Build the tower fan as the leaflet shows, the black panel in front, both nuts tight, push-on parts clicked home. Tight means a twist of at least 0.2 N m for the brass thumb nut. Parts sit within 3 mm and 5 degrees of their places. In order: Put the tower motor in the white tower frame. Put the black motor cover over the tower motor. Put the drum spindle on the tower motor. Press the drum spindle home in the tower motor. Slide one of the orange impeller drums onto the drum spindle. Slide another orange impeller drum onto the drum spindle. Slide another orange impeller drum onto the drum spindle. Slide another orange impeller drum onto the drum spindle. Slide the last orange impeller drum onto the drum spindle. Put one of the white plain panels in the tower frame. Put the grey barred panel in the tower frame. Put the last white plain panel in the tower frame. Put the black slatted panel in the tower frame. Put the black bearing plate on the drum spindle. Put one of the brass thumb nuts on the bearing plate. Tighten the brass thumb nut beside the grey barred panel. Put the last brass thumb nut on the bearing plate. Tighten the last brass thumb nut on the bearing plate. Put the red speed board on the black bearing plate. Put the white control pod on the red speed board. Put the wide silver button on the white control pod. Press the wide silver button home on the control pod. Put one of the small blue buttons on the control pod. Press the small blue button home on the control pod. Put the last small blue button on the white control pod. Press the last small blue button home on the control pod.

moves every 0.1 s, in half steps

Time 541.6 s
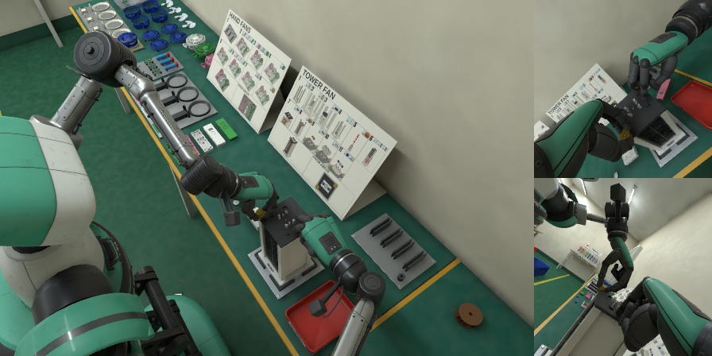C552 R508687355461570559462429559000t521544580i517546624m506543575r490540566l478539559e492663246 L487684366500600501408501461012t519467624i524441625m505438625r491460560l480461555e410610416

R503510499i502490496 L506498506500558500500r499500497l500500498
Ri501490496 L506498506500560500500
L506498506500560500500t496473489r500499498l500499498
R500512500i501492496 L506498506500558500500
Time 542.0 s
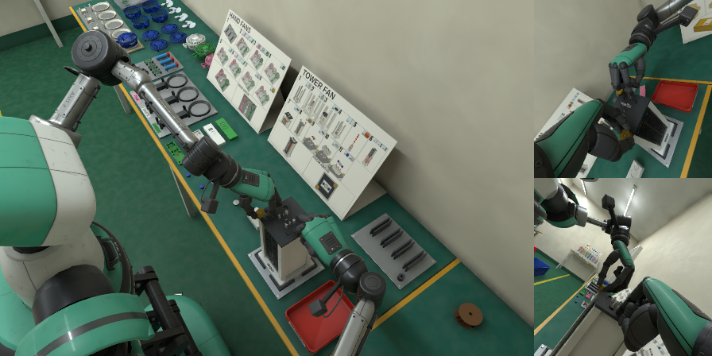C552 R508686355461570560462429559000t521544580i517546624m506543575r490540566l478539559e492663246 L486684366500600501400500504012t520467624i524441625m505438625r490459558l479460552e404615424

L507498504500558500500t494473489m501511495l500499499
Ri500493497 L507498504500560500500t492474489r499499499l500499499e488534526
Ri500493497 L507498504500560500500e491538525
Ri500493497 L505500503498558499500e499544521
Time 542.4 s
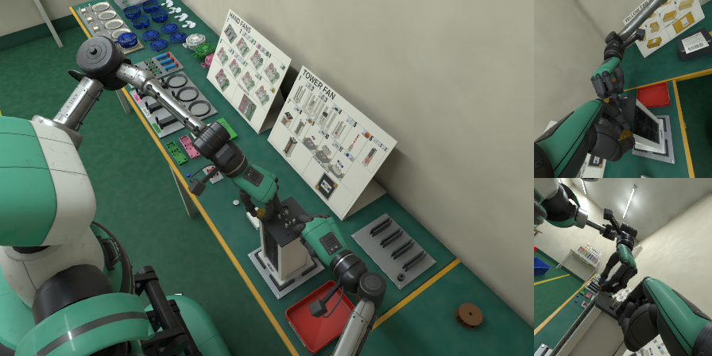C552 R508687354461570560462429559000t521544580i517548624m506543575r490540566l478539559e492663246 L486684366500600501411500546012t522467624i523441625m506439625r490458557l478459551e401622430

Ri500492496 L505500503497548501500t490473489r500498499l500499500
R502512501i500493497 L503500502498536499500t488473489
R502512501i499494497 L503500499500498500500
Lt487474488
